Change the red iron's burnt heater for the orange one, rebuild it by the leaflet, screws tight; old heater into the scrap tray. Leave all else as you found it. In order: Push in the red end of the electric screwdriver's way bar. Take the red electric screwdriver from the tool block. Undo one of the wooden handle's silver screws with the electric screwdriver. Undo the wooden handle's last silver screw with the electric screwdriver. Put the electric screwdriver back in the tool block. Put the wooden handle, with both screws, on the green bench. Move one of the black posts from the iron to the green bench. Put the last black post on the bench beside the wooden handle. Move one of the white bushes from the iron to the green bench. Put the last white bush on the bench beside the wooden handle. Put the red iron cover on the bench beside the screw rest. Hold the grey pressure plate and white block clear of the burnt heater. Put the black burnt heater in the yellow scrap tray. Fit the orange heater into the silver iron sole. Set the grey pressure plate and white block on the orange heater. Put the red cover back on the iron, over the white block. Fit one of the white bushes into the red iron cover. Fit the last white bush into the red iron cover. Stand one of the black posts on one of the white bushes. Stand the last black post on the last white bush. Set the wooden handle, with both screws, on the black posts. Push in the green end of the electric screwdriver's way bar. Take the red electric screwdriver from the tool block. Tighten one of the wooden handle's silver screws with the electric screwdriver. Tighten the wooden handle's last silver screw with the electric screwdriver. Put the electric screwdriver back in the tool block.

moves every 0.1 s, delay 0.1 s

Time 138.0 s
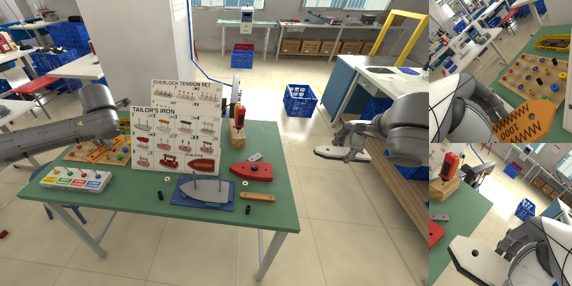C540 R603605356500600500514500599044t514520634i527581635m507581636r489546560e650539257 L401615379500600500588501453038t514477635i525424635m507422635r489453560e365568298 E508540

Rt501531491 L498527497t504466489
Rt501531491 L498534497t504466489
Rt501531491 L499538497t504466489
Rt501531491 L499539496t504466489
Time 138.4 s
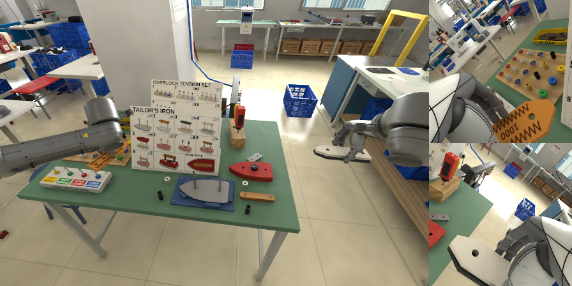C540 R603605356500600500514500599044t514521634i527581635m507581636r489546560e650539257 L400627379499600500588500453038t514477635i525424635m507422635r489453560e366575297 E508540

Rt501531491 L499539496t504466489e505518500
Rt501531491 L498539496t504466489
Rt501531491 L499536497t504466489
Rt501531491 L499531497t504466489
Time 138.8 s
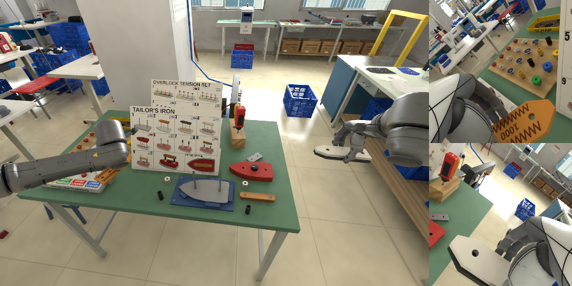C540 R603605356500600500514500599044t514521634i527581635m507581636r489546560e650539257 L400645378499600500588500453038t514477635i525424635m507422635r489453560e368583296 E508540

Rt501531491 L499523497t504466489
Rt501531491 L499515497500499500500t504466489
Rt501531491 L500506498t504466489
Rt501531491 Lt504466489
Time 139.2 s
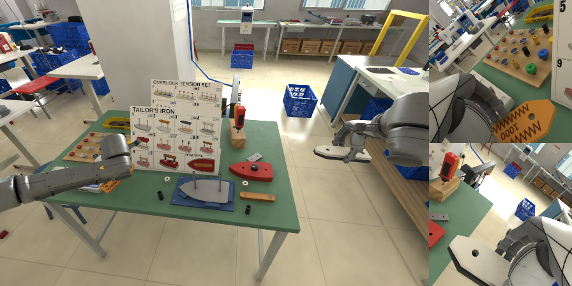C540 R603605356500600500514500599044t514521634i527581635m507581636r489546560e650539257 L400654377500600500589500453038t514477635i525424635m507422635r489453560e369586295 E508540

Rt501531491 Lt504466489
Rt501531491 Lt504466489
Rt501531491 L500499499t504466489
Rt501531491 L501503499500497500500t504466489
Rt501531491 L502508498500494500500t504466489
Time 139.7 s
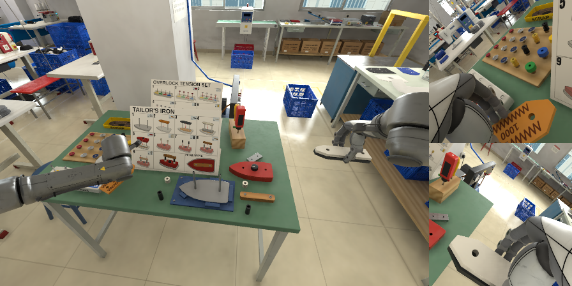C540 R603605356500600500514500599044t514521634i527581635m507581636r489546560e650539257 L400656377500600500589500455038t514477635i525424635m507422635r489453560e370588296 E508540

Rt501531491 L503513498500491500500t504466489
Rt501531491 L504518498500490500500t504466489e514514509
Rt501531491 L502521498500494500500t504466489e512512507
Rt501531491 L501521499t504466489
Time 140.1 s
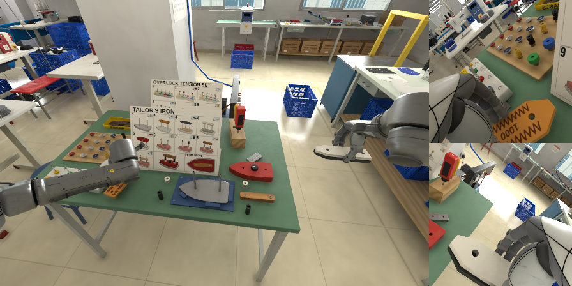C540 R603605356500600500514500599044t514521634i527581635m507581636r489546560e649539257 L401664377500600499594500466038t514477635i525424635m507422635r489453560e374593297 E508540

Rt501531491 L500517498t504466489
Rt501531491 L499511498t503467489i499515496m500515494
Rt501531491 L500505499t502477494i499509498m500509497r500501503
Rt501531491 Lt500494498i500498500m500500499r500501505
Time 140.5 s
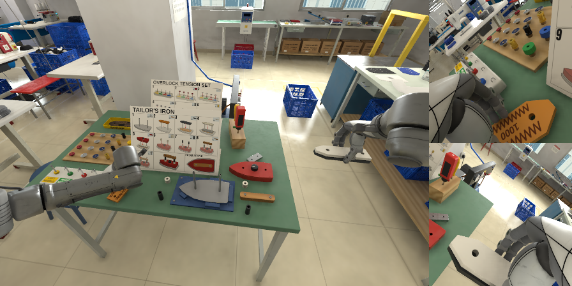C540 R603605356500600500514500599044t514521634i527581635m507581636r489546560e650539257 L401670377500600499594500466038t514477634i526424635m507422635r489453561e375596297 E508540

Rt501531491 L500498499t499506500i500491500m500494500r500503509
Rt501531491 Lt499508500i500491500m500494500r500501506
Rt501531491 Lm500494500r500501505
Rt501531491 Lt500503500i500498500m500498500r500501503
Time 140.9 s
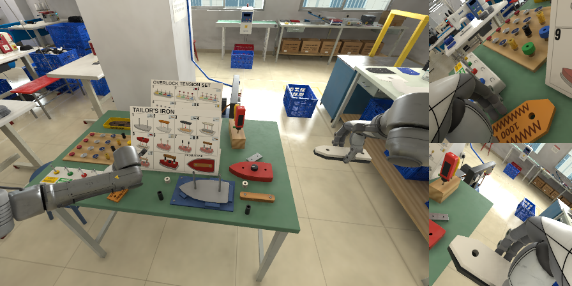C540 R603605356500600500514500599044t514521634i527581635m507581636r489546560e649539257 L401670377500600500594500466052t513483634i526415635m507415635r489456570e375596297 E508540

Rt501531491
Rt501531491
Rt501531491
Rt501531491
Rt501531491
Rt501531491
Rt501531491
Rt501531491 L500497499
Rt501531491 L500490499
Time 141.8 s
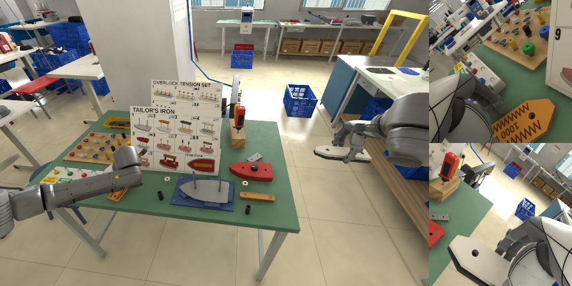C540 R603605356500600500514500599044t514521634i527581635m507581636r489546560e650539257 L401670377500600500594500466053t513484634i526415635m507415635r489457572e375596297 E508540

Rt501531491 L500482498
Rt501531491 L500476498
Rt501531491 L499474499500502500500
Rt501531491 L499482499500507500500
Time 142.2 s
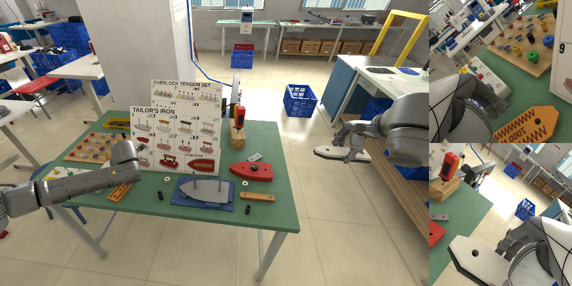C540 R603605356500600500514500599044t514521634i527581635m507581636r489546560e650539257 L401660377500600500594500465053t513484634i526415635m507415635r489457572e373592297 E508540

Rt501531491 L499490499499512500500e491488496
Rt501531491 L500495498500516500500e490487495
Rt501531491 L500497499500518499500
Rt501531491 L500498498500519499500
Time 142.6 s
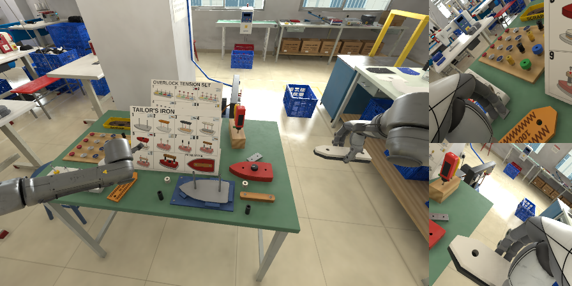C540 R603605356500600500514500599044t514521634i527581635m507581636r489546560e650539257 L401658377499600499585500448053t513484634i526415635m507415635r489457572e369588295 E508540

Rt501531491 L499497498500519500500
Rt501531491 L499497498500519500500
Rt501531491 L500497498500519499500
Rt501531491 L500497498501519499500
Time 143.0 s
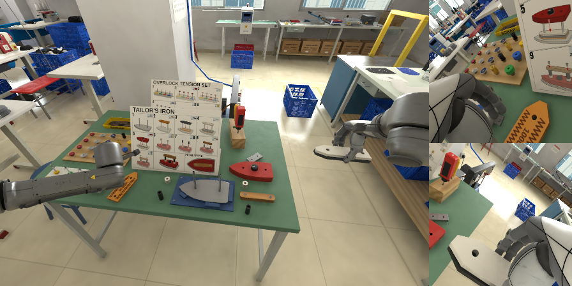C540 R603605356500600500514500599044t514521634i527581635m507581636r489546560e650539257 L401657377499600499567500426053t513484634i526415635m507415635r489457572e365583291 E508540

Rt501531491 L499497498501519499500
Rt501531491 L499497499500519499500
Rt501531491 L499497499500519499500
Rt501531491 L499497498501518499500e493487493
